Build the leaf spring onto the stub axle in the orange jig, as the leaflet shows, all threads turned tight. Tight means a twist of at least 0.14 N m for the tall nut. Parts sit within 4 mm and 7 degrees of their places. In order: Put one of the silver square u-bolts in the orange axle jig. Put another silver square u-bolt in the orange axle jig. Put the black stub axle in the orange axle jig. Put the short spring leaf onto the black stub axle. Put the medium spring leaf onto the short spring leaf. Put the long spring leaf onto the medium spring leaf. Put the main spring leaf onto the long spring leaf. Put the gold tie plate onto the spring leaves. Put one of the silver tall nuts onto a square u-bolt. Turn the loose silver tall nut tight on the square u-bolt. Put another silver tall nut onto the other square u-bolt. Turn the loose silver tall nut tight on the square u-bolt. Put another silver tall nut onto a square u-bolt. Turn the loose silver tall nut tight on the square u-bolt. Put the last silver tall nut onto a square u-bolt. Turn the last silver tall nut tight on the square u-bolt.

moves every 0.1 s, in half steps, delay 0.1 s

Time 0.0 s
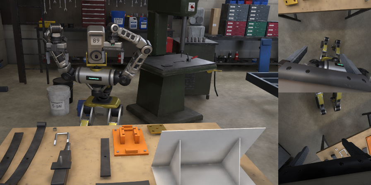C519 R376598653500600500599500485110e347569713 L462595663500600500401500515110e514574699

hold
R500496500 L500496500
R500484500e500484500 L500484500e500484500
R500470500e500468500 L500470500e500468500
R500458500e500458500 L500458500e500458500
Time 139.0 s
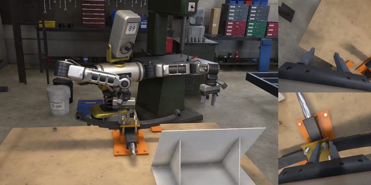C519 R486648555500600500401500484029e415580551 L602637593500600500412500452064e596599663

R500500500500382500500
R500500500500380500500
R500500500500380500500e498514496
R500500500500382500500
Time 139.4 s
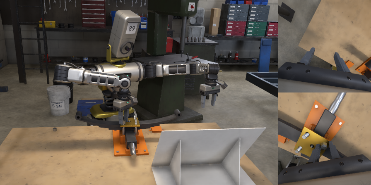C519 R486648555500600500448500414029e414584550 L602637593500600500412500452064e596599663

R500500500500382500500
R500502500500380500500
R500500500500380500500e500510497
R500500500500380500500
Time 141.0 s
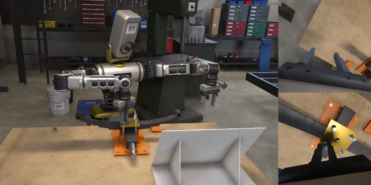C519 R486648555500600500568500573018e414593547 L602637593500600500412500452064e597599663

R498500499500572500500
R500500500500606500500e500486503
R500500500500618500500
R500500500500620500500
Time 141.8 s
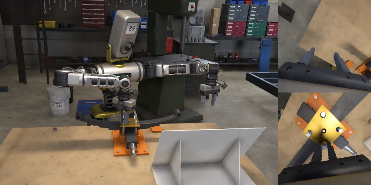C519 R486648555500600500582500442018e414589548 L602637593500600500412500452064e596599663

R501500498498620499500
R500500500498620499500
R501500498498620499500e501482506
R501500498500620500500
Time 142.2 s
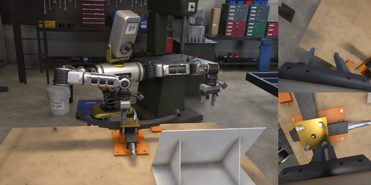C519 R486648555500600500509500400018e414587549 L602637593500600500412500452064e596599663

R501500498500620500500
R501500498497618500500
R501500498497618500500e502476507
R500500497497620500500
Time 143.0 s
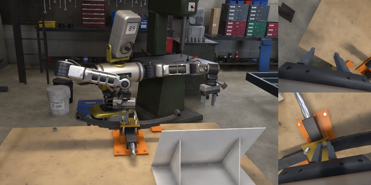C519 R486648555500600501400500509018e415580551 L602637593500600500412500452064e597599663

R500500497497618500500
R500500497499618502500
R498500499500620500500
R498500499498594499500
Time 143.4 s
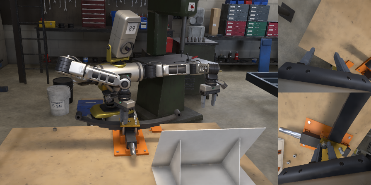C519 R486648555500600501443499582018e416575553 L602637593500600500412500452064e596600663

R498500499497546500500
R498500499499512502500
hold
hold
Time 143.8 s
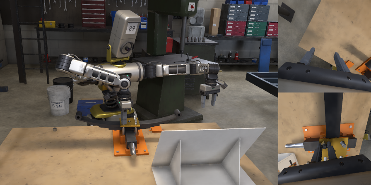C519 R486648555500600501472500596018e417573554 L602637593500600500412500452064e596600663

R498500499499500502511
hold
hold
hold
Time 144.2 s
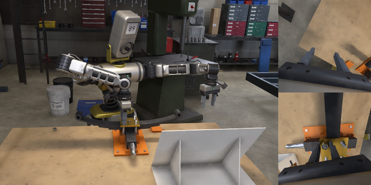C519 R486648555500600500472500596029e417573554 L602637593500600500412500452064e596600663

R502500501500472500500
R500500500500426500500e497510495
R500500500500394500500
R500500500500384500500
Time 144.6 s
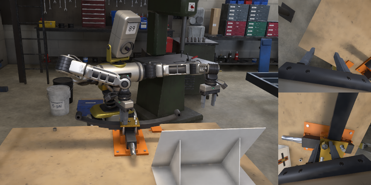C519 R486648555500600500441500581029e416574553 L602637593500600500412500452064e596600663

R500502500500382500500
R500500500500380500500e495518493
R500500500500380500500
R500500500500380500500
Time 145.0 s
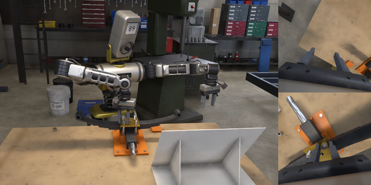C519 R486648555500600500400500507029e415579551 L602637593500600500412500452064e596600663

R500500500500382500500
R500500500500382500500e497514495
R500500500500380500500
R500500500500380500500
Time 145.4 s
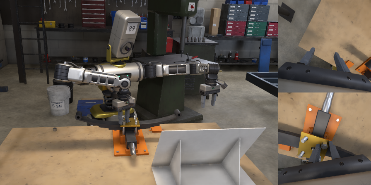C519 R486648555500600500430500428029e415583550 L602637593500600500412500452064e596600663

R500500500500382500500
R500500500500382500500e500510497
R500500500500380500500
R500500500500380500500
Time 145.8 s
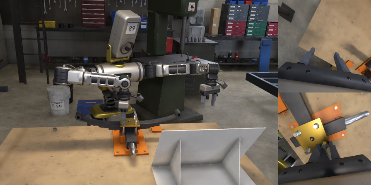C519 R486648555500600500510500401029e414586549 L602637593500600500412500452064e596599663

R500502500500382500500
R500500500500382500500
R500500500500380500500e501508498
R500500500500380500500
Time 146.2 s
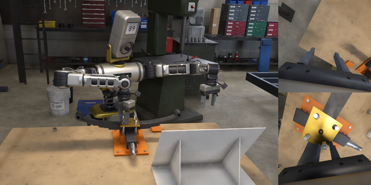C519 R486648555500600500583500444029e414590548 L602637593500600500412500452064e596599663

R500500500500382500500
R500500500500382500500
R500500500499380502500e500510497
R500500500499380502500
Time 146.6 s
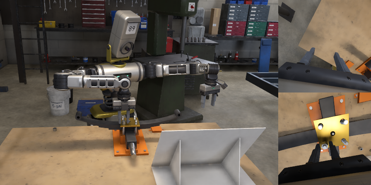C519 R486648555500600500596499527029e414592547 L602637593500600500412500452064e596600663

R500500500500406500471
R500500500500454500500
R500500500500488500500
hold
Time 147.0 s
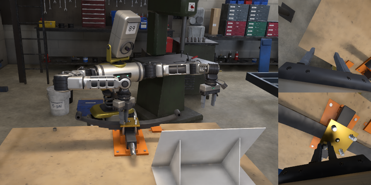C519 R486648555500600500569500573018e414594547 L602637593500600500412500452064e596599663

R500500500500526500500
R500500500500574500500e499490502
R500500500500606500500
R500500500500618500500e497484503
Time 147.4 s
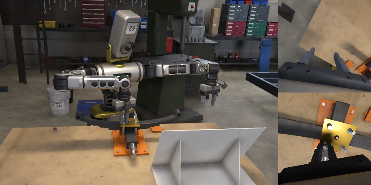C519 R486648555500600500589500545018e414593547 L602637593500600500412500452064e596599663

R500500500500620500500
R500500500500620500500
R500500500498618499500
R500500500498618499500e495486503
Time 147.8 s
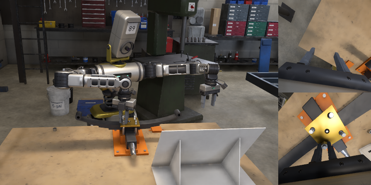C519 R486648555499600500592501461018e415591548 L602637593500600500412500452064e596599663

R501500498498620499500
R501500498498620499500e499482504
R501500498498620499500
R501500498498618499500
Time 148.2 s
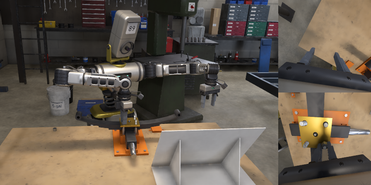C519 R486648555499600500529501404018e415588548 L602637593500600500412500452064e596599663

R501500498498618499500
R500500497498620499500e499480507
R500500497498620499500
R500500497497620500500
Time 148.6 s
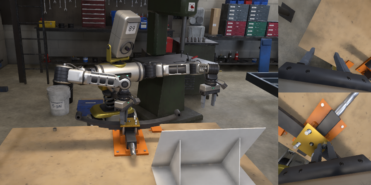C519 R486649555500600501446501416018e414585549 L602637593500600500412500452064e596599663

R501500498499620502500
R500500500499618502500e505478507
R498500499497618500500
R498500499497620500500
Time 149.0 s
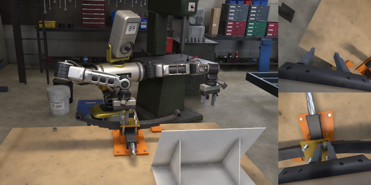C519 R486649555500600500401500487018e415581550 L602637593500600500412500452064e596599663

R500500497500620500500
R500500497500620500500e505476509
R500500500500620500500
R500500500497618500500
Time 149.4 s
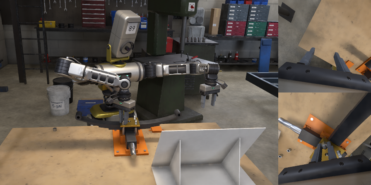C519 R486649555500600501427499568018e416577552 L602637593500600500412500452064e596599663

R500500500497592500500
R500500497500548500500
R500500497
hold
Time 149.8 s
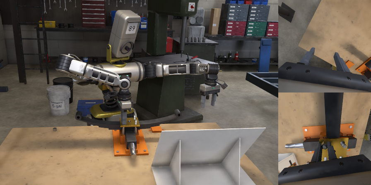C519 R486649555500600501472499596018e417574553 L602637593500600500412500452064e597599663

hold
R500500500497498500511
hold
R500500500
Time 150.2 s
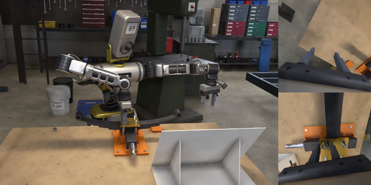C519 R486649555500600500471500596029e417574553 L602637593500600500412500452064e597599663

R500500500500500500500
R500500500500474500500
R500500500500428500500
R500500500500394500500
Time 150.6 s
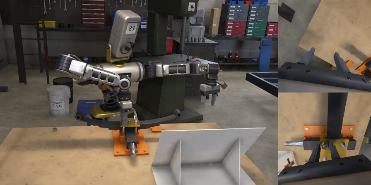C519 R486649555500600500458500591029e417574553 L602637593500600500412500452064e597599663

R500500500500384500500e495518493
R500500500500382500500
R500500500500380500500
R500500500500380500500
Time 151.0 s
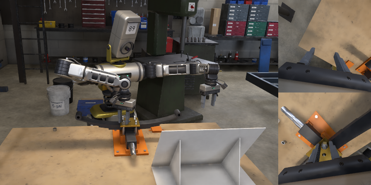C519 R486649555500600500404500529029e415578552 L602637593500600500412500452064e596600663

R500502500500380500500e498516493
R500502500500382500500
R500500500500382500500
R500500500500380500500
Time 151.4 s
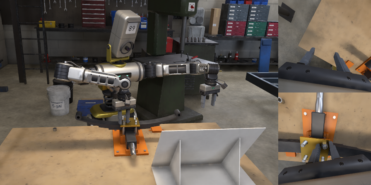C519 R486649555500600500416500445029e415582550 L602637593500600500412500452064e596599663

R500500500500380500500
R500500500500382500500e500510497
R500500500500382500500
R500500500500380500500
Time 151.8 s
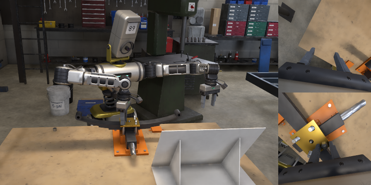C519 R486649555500600500488500401029e414586549 L602637593500600500412500452064e597599663

R500500500500380500500
R500500500500382500500e497510497
R500500500500382500500
R500500500500380500500
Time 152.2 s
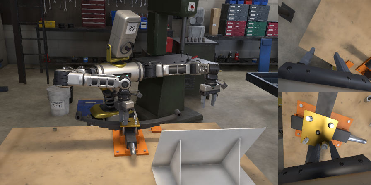C519 R486649555500600500568500427029e414589548 L602637593500600500412500452064e597599663

R500500500500380500500
R500500500500382500500e501508498
R500500500500382500500
R500500500500380500500
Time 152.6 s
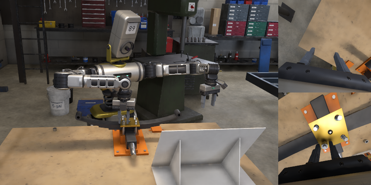C519 R486649555500600500600500506029e414591547 L602637593500600500412500452064e596599663

R500500500500380500500
R500500500500406500471
R500500500500454500500
hold
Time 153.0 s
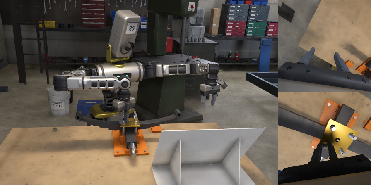C519 R486649555500600500570500572018e414594547 L602637593500600500412500452064e596599663

hold
R500500500500526500500e502492501
R500500500500572500500
R500500500500606500500
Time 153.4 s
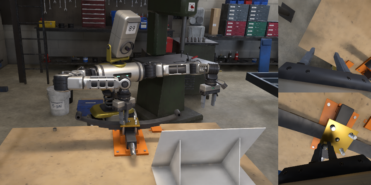C519 R486649555500600500578500562018e414594547 L602637593500600500412500452064e596599663

R500500500500618500500e500486503
R500500500500620500500
R500500500500620500500
R500502500500618500500e500488503
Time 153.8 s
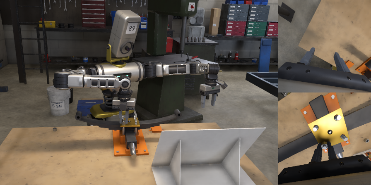C519 R486649555500600500598500482018e414591547 L602637593500600500412500452064e596599663

R500502500500618500500
R500502500498620499500
R498502499498620499500e499484504
R498502499500620500500
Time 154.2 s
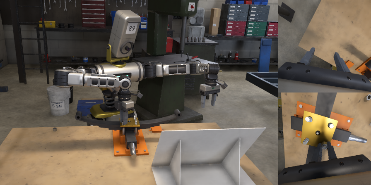C519 R486649555500600500549500413018e414589548 L602637593500600500412500452064e597599663

R501502498500618500500
R501502498498618499500
R500502500498620499500e501482506
R498502499498620499500
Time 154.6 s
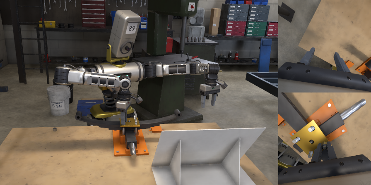C519 R486649555500600500465500406018e415586549 L602637593500600500412500452064e597599663

R498502499500618500500
R498502499500618500500
R498502499500620500500e502480507
R498502499500620500500
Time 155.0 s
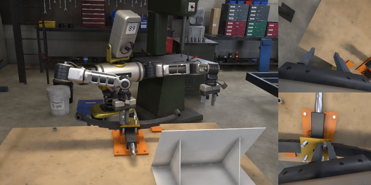C519 R486649555500600500406500466018e415583550 L602637593500600500412500452064e597599663

R498502499500620500500
R498502499498620499500
R498502499498620499500e505478509
R498502499500620500500
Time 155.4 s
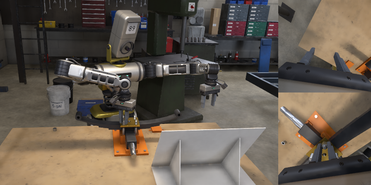C519 R486649555500600500413500550018e415579551 L602637593500600500412500452064e597599663

R498502499499620502500
R498502499499596502500
R498502499498550499500
R498502499498516499500
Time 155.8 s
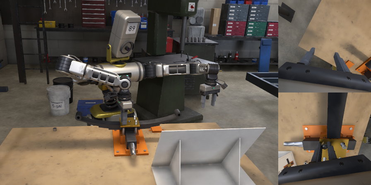C519 R486649555500600501469499595018e417575553 L602637593500600500412500452064e596599663

hold
hold
R498502499499502502512 L500482500
R498498499 L500464500
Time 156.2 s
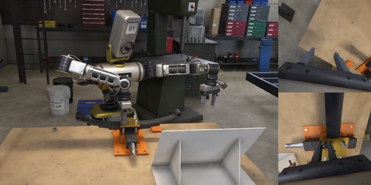C519 R486649555500600500471500596020e416574553 L602637593500600500412500452064e596599663

R500482500 L498448499
R502460501 L500442500
R500436500 L500456500
R500420500 L500478500
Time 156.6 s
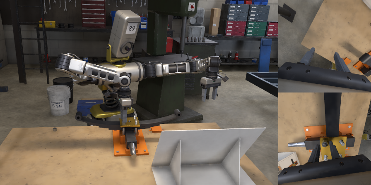C519 R486643555500600500471500596030e416573554 L602626593500600500412500452064e596596661

R500414500e491466521
R500422500e493468520
R502446501
R500474500
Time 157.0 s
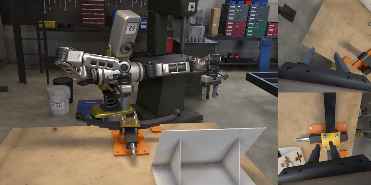C519 R486626555500600500472500596030e414566558 L602625593500600500412500452064e596595660

R501492498
hold
hold
hold
B499500496
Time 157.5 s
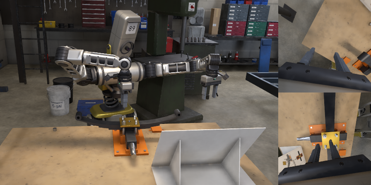C519 R486624555500600500471500596030e414565559 L602625593500600500412500452064e596595660

B498500485
B496500469
R497500500 L497498497 B493500453
B491500441
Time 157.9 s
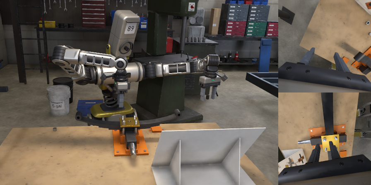C519 R479625555500600500477500597030e410565562 L598625586500600500410500457064e595595655

R497500500 B490501433
R497500500 L498500499 B489501429
B489501430
B491500436
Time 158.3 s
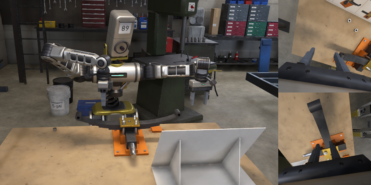C519 R457625559500600500497500600030e391565578 L580625565500600500403500476064e592595635

B492500445
L503502500 B494500458
R503500500 B496501473
L503500503
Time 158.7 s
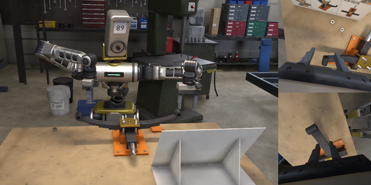C519 R441625564500600500512500599030e378565595 L563625552500600500400500491064e585595617

R504500498500500500500
hold
L500500500
hold
